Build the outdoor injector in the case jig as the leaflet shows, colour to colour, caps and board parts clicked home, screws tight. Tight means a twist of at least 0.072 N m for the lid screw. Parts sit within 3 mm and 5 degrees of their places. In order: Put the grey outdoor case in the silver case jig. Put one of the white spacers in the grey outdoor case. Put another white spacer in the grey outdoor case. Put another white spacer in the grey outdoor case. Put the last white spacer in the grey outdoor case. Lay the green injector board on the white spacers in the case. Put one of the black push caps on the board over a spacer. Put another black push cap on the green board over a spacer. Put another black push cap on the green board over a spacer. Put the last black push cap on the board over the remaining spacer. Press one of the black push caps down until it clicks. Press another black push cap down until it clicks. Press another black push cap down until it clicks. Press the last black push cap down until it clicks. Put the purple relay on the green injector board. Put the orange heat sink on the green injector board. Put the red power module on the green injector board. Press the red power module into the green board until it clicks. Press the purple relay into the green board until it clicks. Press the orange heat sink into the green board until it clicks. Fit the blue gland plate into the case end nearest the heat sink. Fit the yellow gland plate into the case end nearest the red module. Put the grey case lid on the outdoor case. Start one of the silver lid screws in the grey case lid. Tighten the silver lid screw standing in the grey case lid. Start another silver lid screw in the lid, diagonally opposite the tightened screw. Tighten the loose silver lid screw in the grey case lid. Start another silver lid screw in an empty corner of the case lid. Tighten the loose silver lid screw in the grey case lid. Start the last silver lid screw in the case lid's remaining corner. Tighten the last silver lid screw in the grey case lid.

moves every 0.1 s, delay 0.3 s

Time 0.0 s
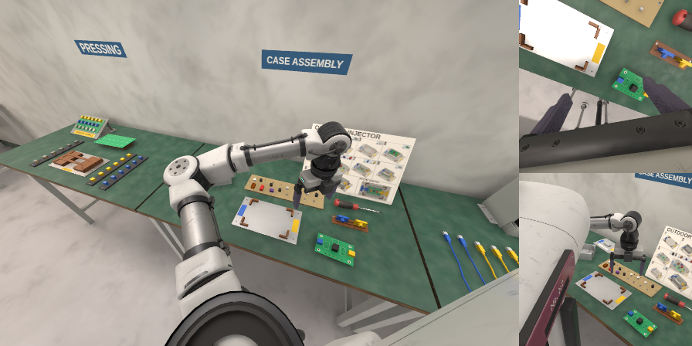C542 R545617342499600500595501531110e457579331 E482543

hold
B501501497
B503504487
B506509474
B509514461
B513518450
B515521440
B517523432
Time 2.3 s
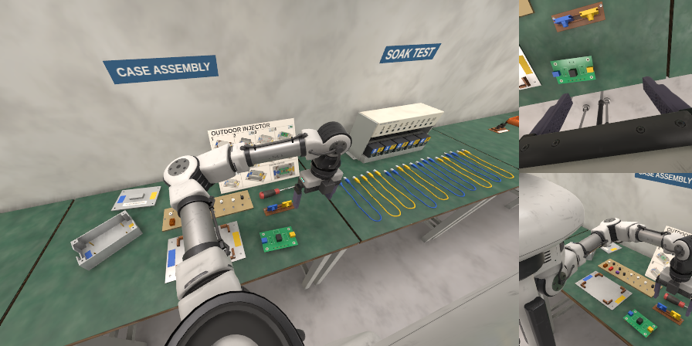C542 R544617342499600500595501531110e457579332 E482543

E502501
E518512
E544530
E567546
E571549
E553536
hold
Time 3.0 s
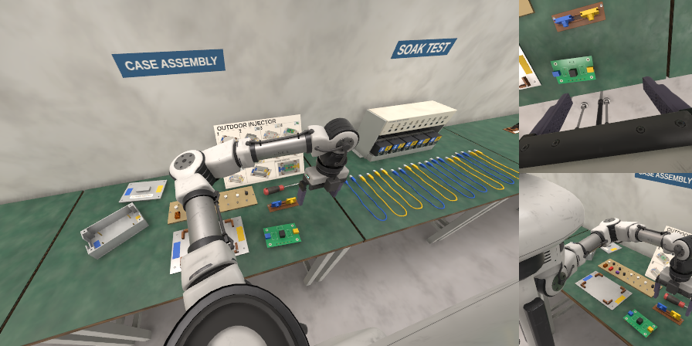C546 R554616337499600500598501522110e467578336 E487546

hold
hold
hold
hold
hold
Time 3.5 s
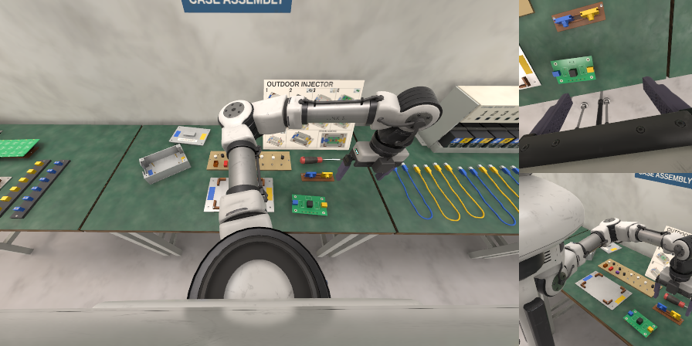C555 R576614324499600500600501499110e490576342 E500555

R486501503500502500460e483487496
R470502506500505500460e462475491
R455504510500508500460e447479486
R448505511500509500460e444495483
R445507512500509500460e443506479
R445506512500509500460
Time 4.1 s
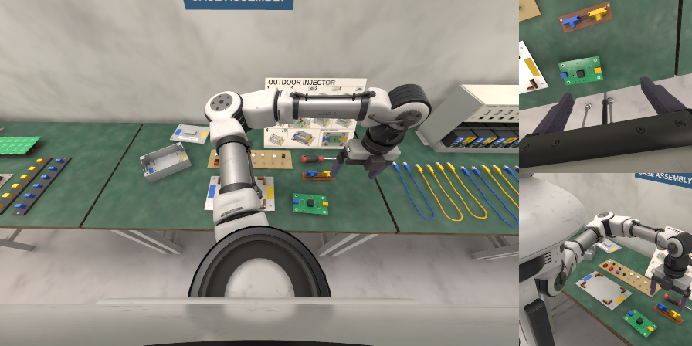C555 R566614327499600500600501493090e478569339 E500555

R445506512500509500467e446509471
R445506512500510501500e448497466
R444507512500510501500e451496462
R445508512500509501500e453503460
R445508512500509500500
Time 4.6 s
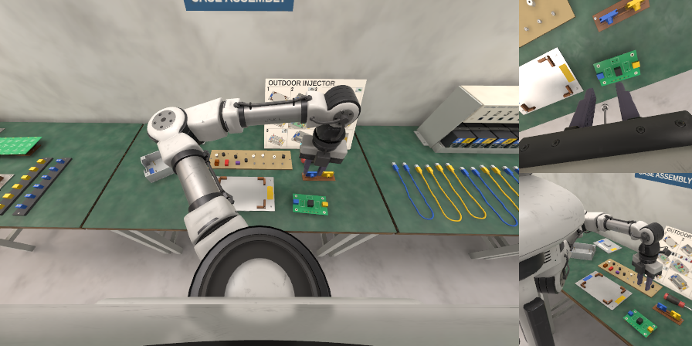C555 R538618333500600500597500476028e448572325 E500555

R445509512500509501500
R445508512500509501500
R445509512501510501500e471513458
R445510512501510500500e476510457
R446510512500509500500e479510460
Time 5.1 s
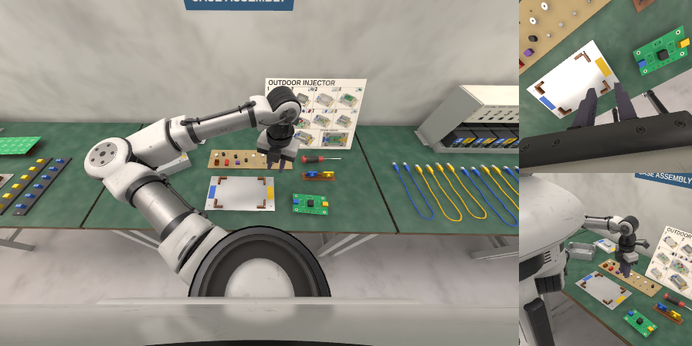C555 R506622340500600500591500459028e427577304 E500555

R446510512500509501500e483510463
R445510512500510501500e486509465
R445511512500510501500e488507467
R446512512500509500500e491507471
R446512512500509500500e494506476
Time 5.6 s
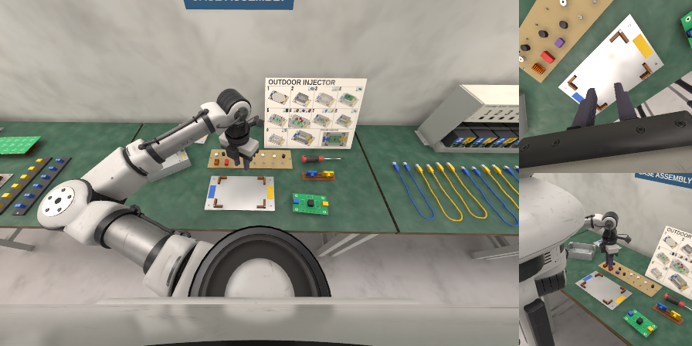C555 R481627346500600500584500446028e416583284 E500555

R446512512500510501500e494505477
R446512512501510501500e496506481
R446513512501509500500e497503485
R446513512500509500500
R446514511500510501500
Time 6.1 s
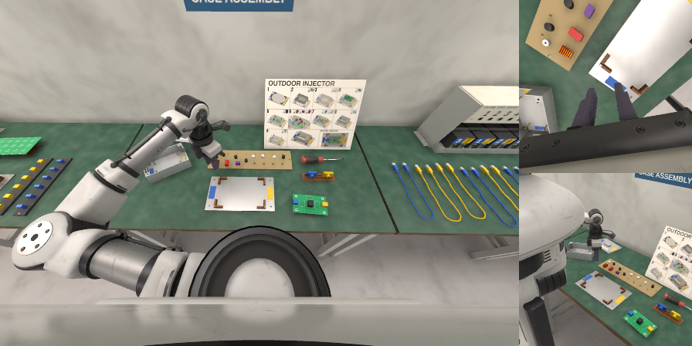C555 R453634352500600500573500432028e413586272 E500555

R447514512501510501500
R447515512501509501500e500502499
R447515512500509500500e501501504
R448514512500509501500e502502509
R456513510500508501500e502502509
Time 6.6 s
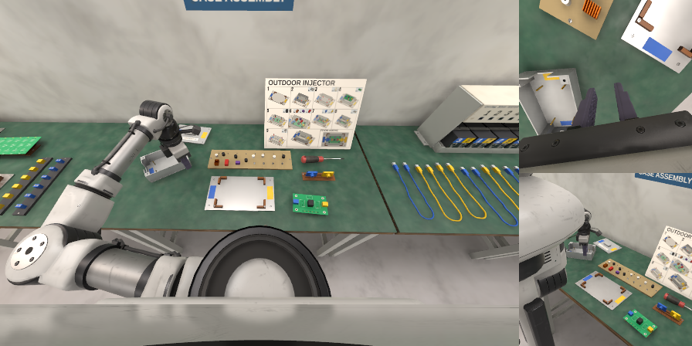C555 R422642359500600500560500420028e412588269 E500555

R466510508501507501500e502502508
R481505505e501501505
R493501503e500498503
Re500500501
R501499500500500500500
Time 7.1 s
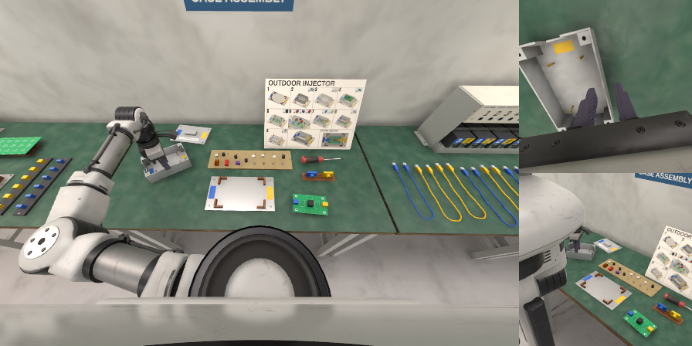C555 R405647363500600500551500414028e413590272 E500555

R501500500
hold
R502502499499500500500
R503504498
R503511499
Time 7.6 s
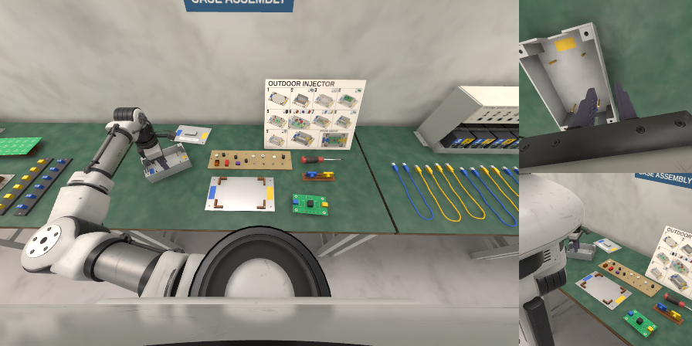C555 R405648363500600500551500414028e413590272 E500555

R501517500
R500520500
R500517500500500500472
R500512500
R500506500
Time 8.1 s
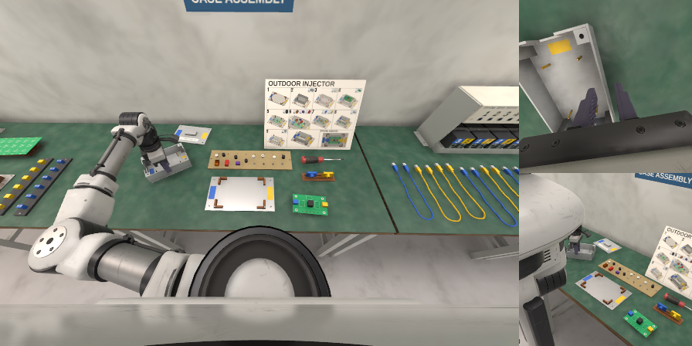C555 R406655362500600499551499414028e414593272 E500555

hold
hold
hold
hold
hold
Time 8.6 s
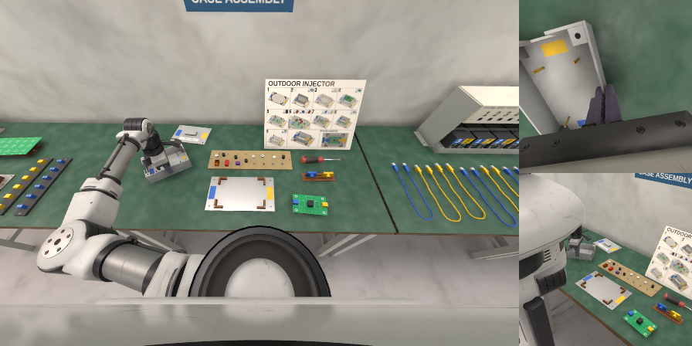C555 R406657362500600499551499414002e414595273 E500555

R500477500e497484500
R502458499
R512460494500503501500
R526479488500506501500
R538491483500508500500
R545493479500509500500e497500481
R549495477500510500500e497499480
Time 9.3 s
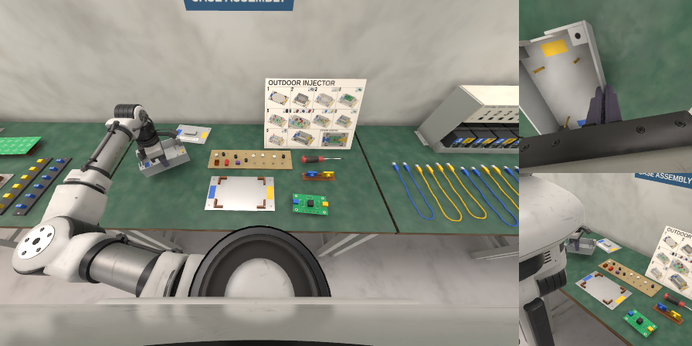C555 R413643359499600499546499411002e413587270 E500555

R550496476500511500500e498500484
R550499476500511499500e499504487
R550500477500511499500e499504489
R550503477500511499500e500504494
R550504477500511500500
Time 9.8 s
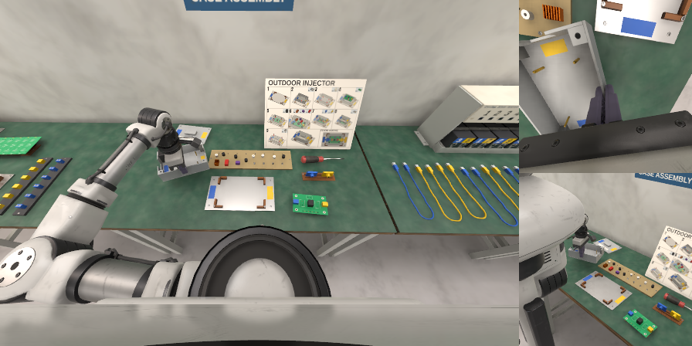C555 R435641348499600499531499405002e411588262 E500555

R549506477500510500500
R549507477500510500500
R549509477500511499500
R548510478501511499500e502507509
R541510482501509499500e502504511
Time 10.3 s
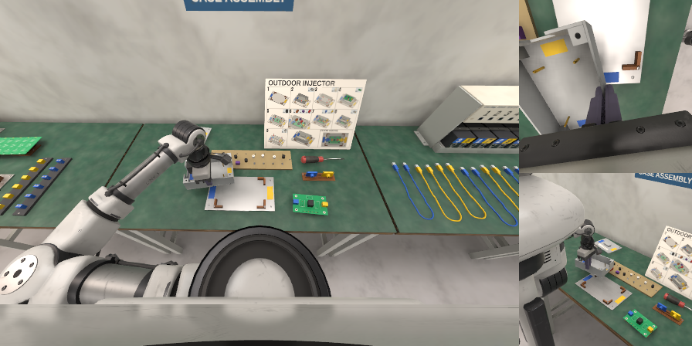C555 R463644335499600499511499401002e412591261 E500555

R531508486500507500500e502505512
R518505492e501506507
Re500502502
hold
R499499500501500500500
